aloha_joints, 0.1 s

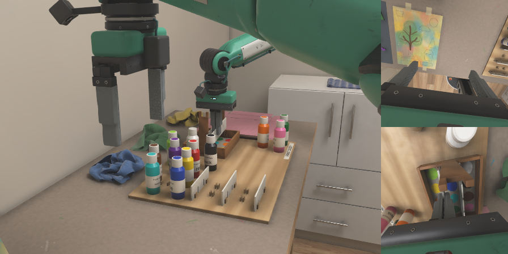R joints 124 34 -125 100 -66 76 -37, 591 -202 895, 0 -7 -100, 100 1 -1, 2. L joints 152 57 -130 96 121 -102 31, 509 408 1100, 0 0 -100, 0 -100 0, 110. Torso joints 464. Base. Camera 264 827 1242, 35 -89 -30, -93 -37 -1
[2.650, 1.000, -2.263, 1.680, 2.112, -1.788, 0.545, 1.00, 2.166, 0.595, -2.185, 1.738, -1.157, 1.328, -0.645, 0.02, 0.464, 0.000, 0.000, 0.000]

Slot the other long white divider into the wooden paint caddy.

[2.650, 1.001, -2.263, 1.680, 2.112, -1.788, 0.545, 1.00, 2.158, 0.594, -2.187, 1.740, -1.164, 1.320, -0.641, 0.00, 0.464, 0.000, 0.000, 0.000]
